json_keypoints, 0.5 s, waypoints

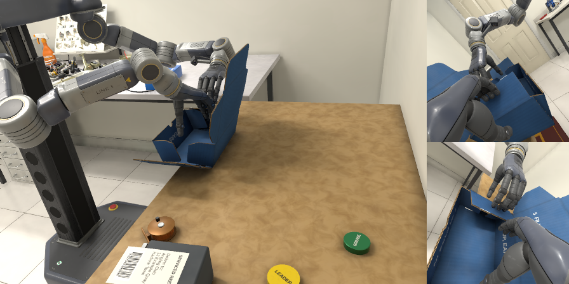R 574 -30 858, 10 0 -99, 31 95 4, 96, tips 15 -13 123, 21 105 124, 4 106 125, -13 107 121, -28 104 102. L 553 112 857, 5 -47 -88, -4 88 -47, 65, tips 15 -7 124, 21 -86 125, 4 -87 125, -13 -88 122, -28 -89 109. Base. Camera 990 -797 1246, -38 80 -46, 92 37 -12
{"right": {"points": [561.2, -30.0, 977.1, 555.4, -84.6, 855.6, 591.7, 25.5, 859.8], "thumb": [15.3, -12.6, 122.9], "index": [20.9, 105.3, 123.9], "middle": [4.0, 105.9, 125.5], "ring": [-12.8, 107.1, 121.5], "little": [-28.1, 104.2, 102.3]}, "left": {"points": [546.1, 168.8, 962.7, 550.9, 149.6, 836.9, 554.4, 74.9, 877.2], "thumb": [15.2, -6.8, 124.4], "index": [20.6, -86.5, 125.2], "middle": [3.7, -86.9, 125.1], "ring": [-12.5, -87.7, 121.8], "little": [-27.9, -88.7, 109.0]}, "base": [0.0, 0.0, 0.000]}

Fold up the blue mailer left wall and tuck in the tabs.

{"right": {"points": [547.6, -45.8, 997.9, 500.2, -72.6, 876.2, 604.8, -22.5, 879.8], "thumb": [15.3, -11.7, 122.6], "index": [20.9, 106.0, 124.0], "middle": [4.0, 106.4, 125.5], "ring": [-12.7, 107.4, 121.4], "little": [-27.8, 104.0, 102.8]}, "left": {"points": [546.4, 168.0, 960.6, 551.0, 149.2, 834.9, 554.5, 74.5, 874.7], "thumb": [15.3, -6.6, 124.4], "index": [20.6, -85.4, 126.2], "middle": [3.9, -86.4, 125.3], "ring": [-12.6, -87.5, 121.8], "little": [-27.9, -89.6, 109.1]}, "base": [0.0, -0.1, 0.000]}
